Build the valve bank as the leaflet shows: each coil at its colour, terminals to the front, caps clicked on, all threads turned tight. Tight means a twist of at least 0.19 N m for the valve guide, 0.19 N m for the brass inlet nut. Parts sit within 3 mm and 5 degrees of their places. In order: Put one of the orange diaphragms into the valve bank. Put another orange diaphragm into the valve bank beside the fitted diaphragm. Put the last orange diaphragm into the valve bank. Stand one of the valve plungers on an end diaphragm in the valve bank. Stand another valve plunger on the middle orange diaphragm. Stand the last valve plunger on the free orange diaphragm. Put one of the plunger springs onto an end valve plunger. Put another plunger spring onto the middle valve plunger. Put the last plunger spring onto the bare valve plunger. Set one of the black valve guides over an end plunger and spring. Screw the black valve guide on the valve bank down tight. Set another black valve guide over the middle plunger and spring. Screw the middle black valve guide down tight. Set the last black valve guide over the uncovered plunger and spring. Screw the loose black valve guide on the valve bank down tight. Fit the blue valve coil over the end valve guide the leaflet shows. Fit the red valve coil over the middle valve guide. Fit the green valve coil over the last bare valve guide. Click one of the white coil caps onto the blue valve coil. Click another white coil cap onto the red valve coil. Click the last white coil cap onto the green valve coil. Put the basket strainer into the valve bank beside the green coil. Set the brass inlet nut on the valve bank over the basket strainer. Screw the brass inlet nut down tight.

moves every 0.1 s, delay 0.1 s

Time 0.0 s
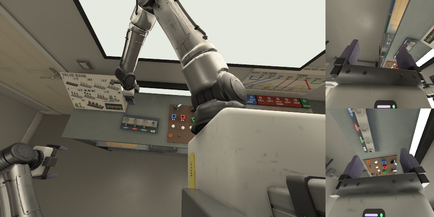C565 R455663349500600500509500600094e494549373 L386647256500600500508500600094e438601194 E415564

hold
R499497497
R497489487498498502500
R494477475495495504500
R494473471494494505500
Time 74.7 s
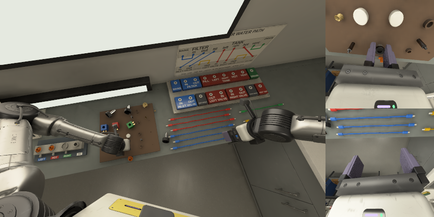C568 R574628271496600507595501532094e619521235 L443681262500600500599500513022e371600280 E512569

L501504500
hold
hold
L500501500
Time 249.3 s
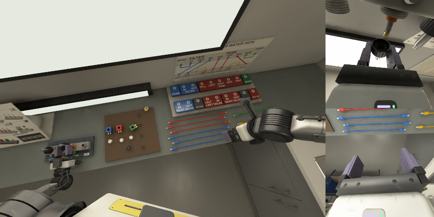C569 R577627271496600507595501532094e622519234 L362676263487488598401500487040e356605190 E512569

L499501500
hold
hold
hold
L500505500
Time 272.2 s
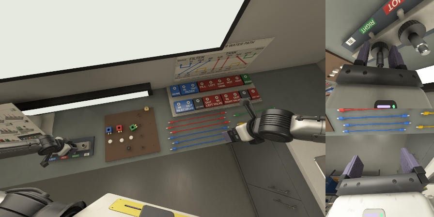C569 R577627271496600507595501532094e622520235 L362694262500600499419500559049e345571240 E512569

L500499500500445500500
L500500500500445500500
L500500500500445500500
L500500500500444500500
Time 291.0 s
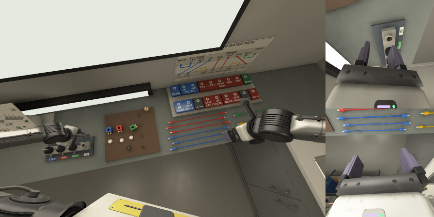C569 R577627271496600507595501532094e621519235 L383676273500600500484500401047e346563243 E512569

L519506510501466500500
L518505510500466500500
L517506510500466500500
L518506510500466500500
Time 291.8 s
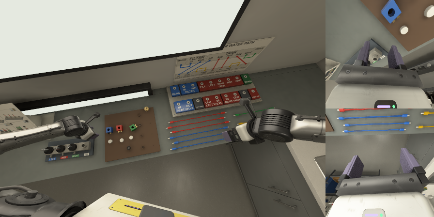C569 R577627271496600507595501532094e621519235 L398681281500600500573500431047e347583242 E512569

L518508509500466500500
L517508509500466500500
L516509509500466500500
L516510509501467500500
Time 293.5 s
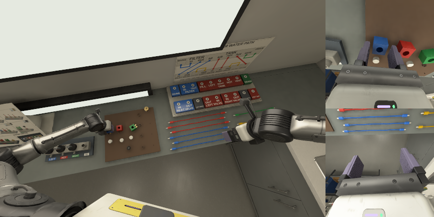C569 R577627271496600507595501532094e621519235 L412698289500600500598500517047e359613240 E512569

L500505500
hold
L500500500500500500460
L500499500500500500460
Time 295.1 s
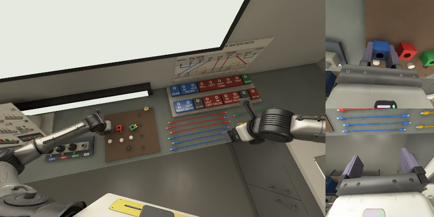C569 R577627271496600507595501532094e621519235 L411697289500600500598500517034e359612240 E512569

L459462484
L449469480500501500500
L442477477
L440483477499501500500
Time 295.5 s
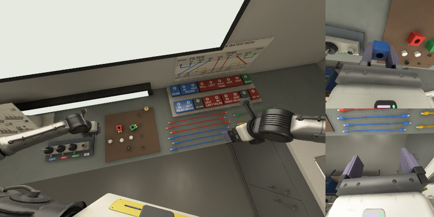C569 R577627271496600507595501532094e622519235 L396682283500600501599500516034e348587240 E512569

L439486477
L440488477500501500500
L439488476
L441488477500501500500e509464512
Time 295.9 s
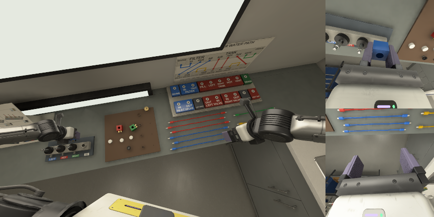C569 R577627271496600507595501532094e622519235 L371676274500600500599500515034e347557246 E512569

L452490481
L463494485e507487512
L469496488e502493502
L468496489
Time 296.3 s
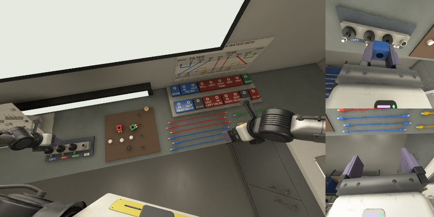C569 R577627271496600507595501532094e622519235 L351672266500600500599500514034e350545251 E512569

L463498486500501500500
L458501483e490507472
L463506485e492512479
L474510490e494516488
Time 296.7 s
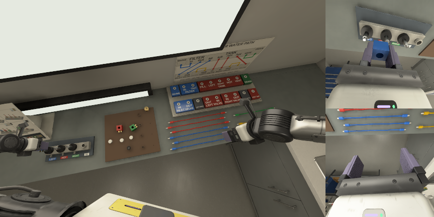C569 R577627270496600507595501532094e621520235 L336671260500600500599500514034e347546242 E512569

L486512494
L492510496
L496506498
L498503499
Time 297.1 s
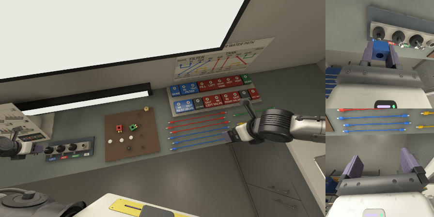C569 R577627271496600507595501532094e621520235 L328676257500600500599500513034e345552238 E512569

hold
L499500500
hold
hold
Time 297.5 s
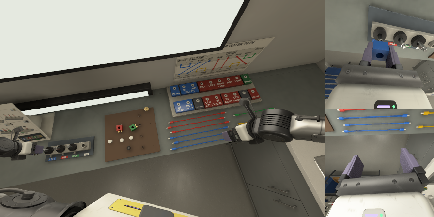C569 R577627271496600507595501532094e621520235 L327677257500600500599500513034e345553238 E512569

hold
L500500501
L500502502500501500500
L500504502
L500506501
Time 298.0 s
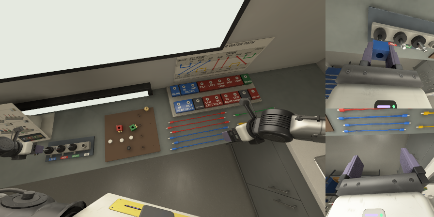C569 R577627271496600507595501532094e621520235 L327677257500600500599500513034e345553238 E512569

L500506500
L500505500
L500505500
L500505500
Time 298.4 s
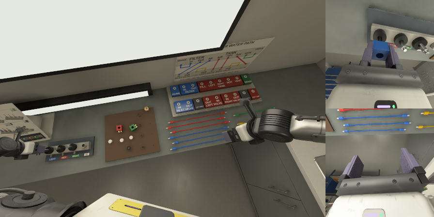C569 R577627271496600507595501532094e621520235 L327680258500600500599500513034e345556238 E512569

L500506500
L500505500
L500505500
L500505500
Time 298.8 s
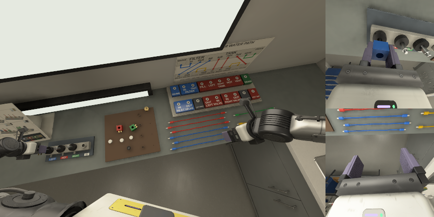C569 R577627271496600507595501532094e621520235 L327682258500600500599500512034e345558239 E512569

L500506500
L500505500
L500505500
L499505500
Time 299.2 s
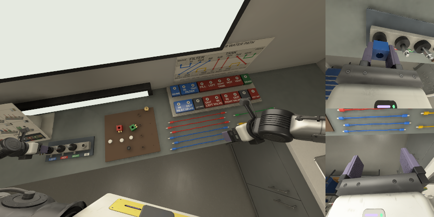C569 R577627271496600507595501532094e621520235 L327684258500600500599500512034e345560239 E512569

L500506500
L500505500
L500505500
L500505500
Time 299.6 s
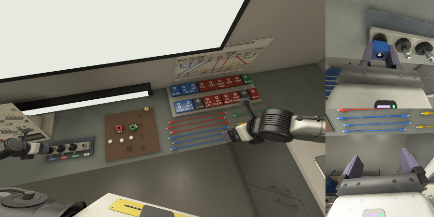C569 R577627271496600507595501532094e621520235 L327686258500600500599500512034e345562239 E512569

L500506500
L500506500
L500504500
hold
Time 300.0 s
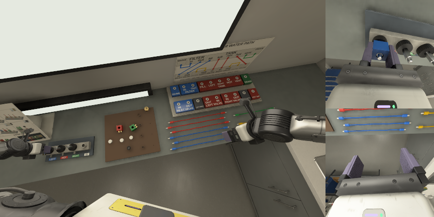C569 R577627271496600507595501532094e621520235 L327689258500600500599500513034e345565239 E512569

hold
L500500500500500500510
hold
hold
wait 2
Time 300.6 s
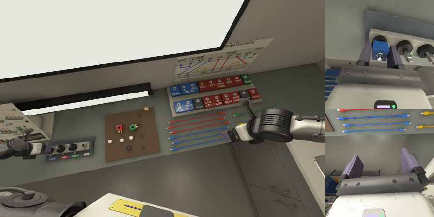C569 R577627271496600507595501532094e621520235 L327689258500600500599500513044e345565239 E512569

hold
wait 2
L500488500
L502476500
L511465504
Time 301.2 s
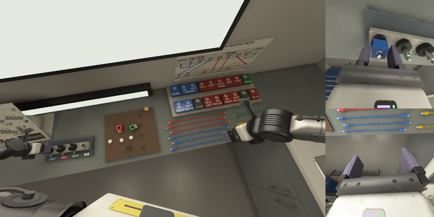C569 R577627271496600507595501532094e621520235 L328686258500600500599500513044e345564239 E512569

L524464509500500500505
L534475513500499500500
L540489514e507485517
L543498514500499499500e505496514
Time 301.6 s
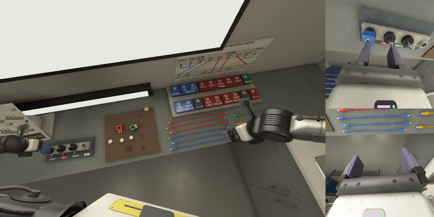C569 R577627271496600507595501532094e621520235 L336675261499600501599501513044e347549242 E512569

L546502516500499499500e501502505
L548505517e498511500
L553507519500499500500e496520496
L557508520
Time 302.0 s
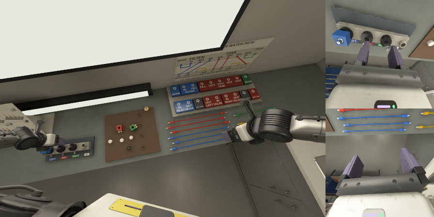C569 R577627271496600507595501532094e621519235 L354675267500600500599500514049e348550245 E512569

L561509522501498500500
L563509522
L564510522
L563510522500499500500
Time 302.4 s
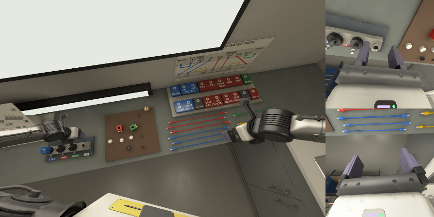C569 R577627271496600507595501532094e621519235 L382678276500600501599500516049e346565243 E512569

L563510522
L562510522500499500500
L562512522500499500500
L560514521500499500500
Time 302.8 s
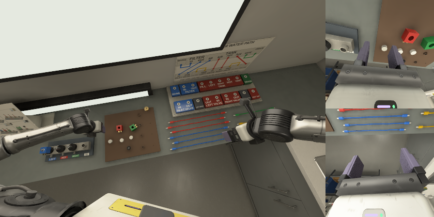C569 R577627271496600507595501532094e621519235 L405682284500600500599500517049e350593242 E512569

L551516517
L535517512
L519516507500499500500
L509510503
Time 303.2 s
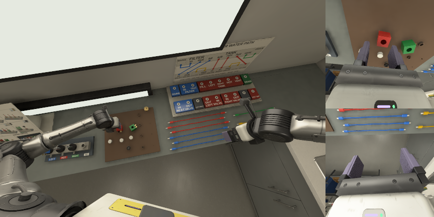C569 R577627271496600507595501532094e621519235 L427689292500600500598500518049e363616246 E512569

L505505501
hold
L500501500
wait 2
L500511500500502500500
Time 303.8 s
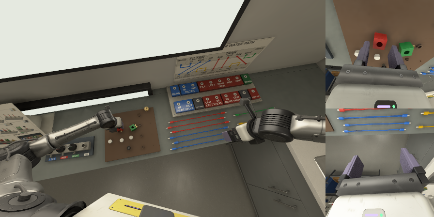C569 R577627271496600507595501532094e621519235 L429691292500600500598500519049e366619247 E512569

L500522500
L500526499500502500500
L500521500
L500512500
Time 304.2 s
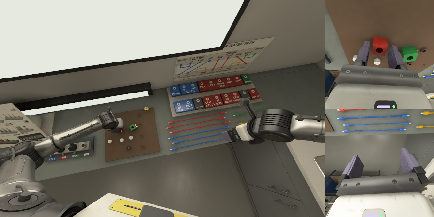C569 R577627271496600507595501532094e621519235 L429698292500600500599500517049e368622246 E512569

L500505500
hold
L499500500500500500460
L500499500500500500460
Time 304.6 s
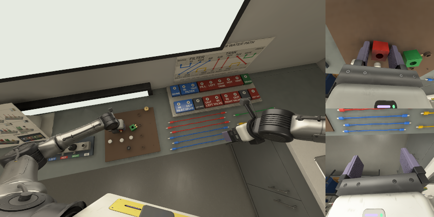C569 R577627271496600507595501532094e621519235 L429702292500600500599500516049e369624246 E512569

L500499500500500500460
hold
L500500500500500500460
L500500500500500500464
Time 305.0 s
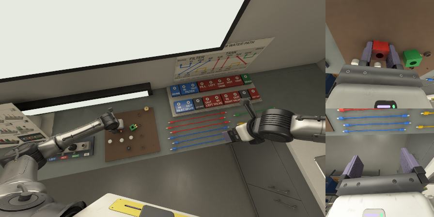C569 R577627271496600507595501532094e621519235 L429702292500600500599500516036e369624246 E512569

hold
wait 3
L499489500
L497476499
L487464496
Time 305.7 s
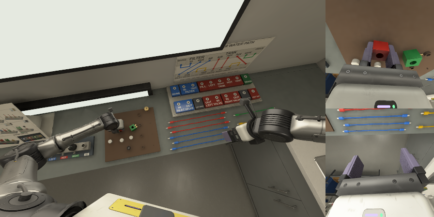C569 R577627271496600507595501532094e621519235 L429700292500600500599500516034e369623246 E512569

L474459490
L459462484
L449469480499501500500
L443478478
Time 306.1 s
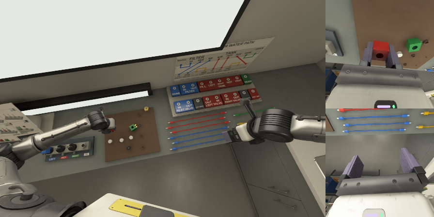C569 R577627271496600507595501532094e621519235 L421687290500600501599500516034e357608244 E512569

L441483477500501500500
L440486476
L440488476500501500500
L439488476
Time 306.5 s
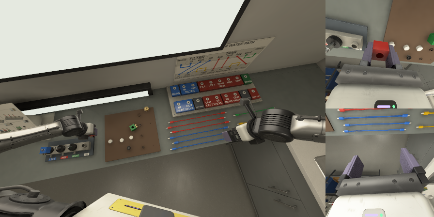C569 R577627271496600507595501532094e621519235 L395677279500600501599500515034e346577241 E512569

L440488477e504440509
L440489476500501500500e506452506
L440491476
L441496476499501500500
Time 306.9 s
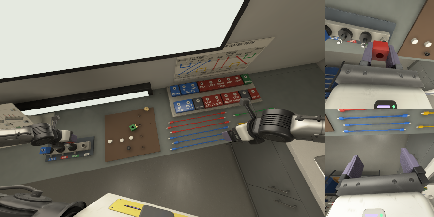C569 R577627271496600507595501532094e621519235 L370673270500600501599500514034e347552245 E512569

L445501478
L461508485e502501507
L477512492e498512501
L490512496e497512498
